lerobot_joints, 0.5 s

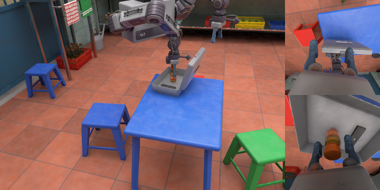R joints 112 -18 59 112 47 -7 -25, 219 35 532, 0 0 -100, 88 -48 0, 59. L joints 150 19 37 104 52 -48 3, 386 185 752, 0 0 -100, 33 -94 0, 72. Torso joints 162. Base. Camera 1209 -739 1178, -74 41 -54, 51 86 -5
{"right_j1.pos": 112.5, "right_j2.pos": -18.3, "right_j3.pos": 59.2, "right_j4.pos": 111.9, "right_j5.pos": 47.3, "right_j6.pos": -6.9, "right_j7.pos": -24.5, "right_grip.pos": 81, "left_j1.pos": 150.2, "left_j2.pos": 19.5, "left_j3.pos": 36.9, "left_j4.pos": 103.9, "left_j5.pos": 51.8, "left_j6.pos": -47.7, "left_j7.pos": 3.3, "left_grip.pos": 100, "t1.pos": 162.1, "forward.pos": 0.0, "left.pos": 0.0, "turn_left.pos": 0.0}

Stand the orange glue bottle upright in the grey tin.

{"right_j1.pos": 124.0, "right_j2.pos": -9.3, "right_j3.pos": 74.5, "right_j4.pos": 120.5, "right_j5.pos": 54.7, "right_j6.pos": -18.5, "right_j7.pos": -20.4, "right_grip.pos": 100, "left_j1.pos": 150.2, "left_j2.pos": 19.4, "left_j3.pos": 36.9, "left_j4.pos": 103.8, "left_j5.pos": 51.9, "left_j6.pos": -47.8, "left_j7.pos": 3.3, "left_grip.pos": 100, "t1.pos": 161.6, "forward.pos": -0.1, "left.pos": -0.3, "turn_left.pos": 0.0}
